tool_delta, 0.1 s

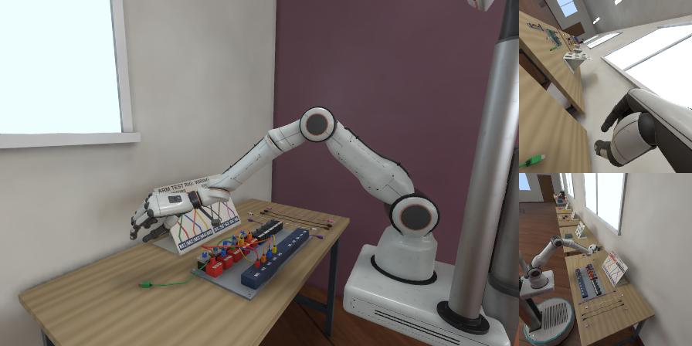R -384 362 754, -67 74 2, -59 -51 -63, 8, tips 22 45 176, 22 88 178, 9 62 105, -14 57 93, -31 56 84. Base. Camera 533, 0 19 98, 100 -2 0

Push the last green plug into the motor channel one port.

R505515539503493461501t500500500i500500500m500500500r500500500l500500500 B500500500
